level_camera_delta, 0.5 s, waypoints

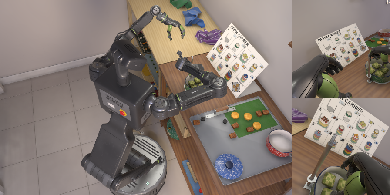R 283 1361 1213, 10 98 17, 96 -14 24, 40, tips 15 9 124, 15 85 125, 6 43 75, -10 40 66, -22 39 60. L 158 1219 1417, 18 89 -42, -98 19 -2, 60, tips 15 -9 125, 21 -85 125, 4 -84 125, -12 -85 122, -27 -87 109. Base. Camera 2286, -3 80 60, 100 4 0

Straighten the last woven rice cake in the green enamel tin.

R514507508509566504501t500500500i500500500m500501500r500500500l500500500 L500500500t500500500i500500500m500500500r500500500l500500500 B500500500
